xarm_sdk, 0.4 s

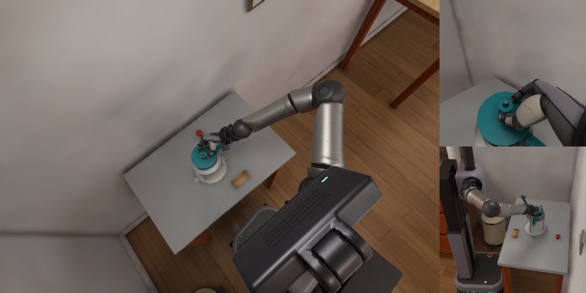R 476 -52 197, -8 70 -71, 99 12 1, 14, tips 13 19 105, 13 55 105, 5 38 55, -9 35 49. Base. Camera 139 55 1113, 31 -17 -93, -72 -69 -11
arm.set_servo_cartesian([476.1, -52.0, 197.1, 179.3, -44.6, 97.7])
arm.set_gripper_position(153)
arm.move_thumb(13.1, 19.2, 104.6)
arm.move_index(12.7, 54.9, 105.5)
arm.move_middle(5.3, 37.6, 54.6)
arm.move_ring(-8.6, 35.5, 48.8)
base.move(0.0, 0.0, 0.0)

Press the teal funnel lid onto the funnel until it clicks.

arm.set_servo_cartesian([475.6, -51.7, 169.8, 179.2, -44.7, 97.7])
arm.set_gripper_position(4)
arm.move_thumb(13.8, 25.8, 103.4)
arm.move_index(13.5, 48.8, 104.5)
arm.move_middle(5.3, 37.7, 54.8)
base.move(-0.1, -0.1, 0.0)
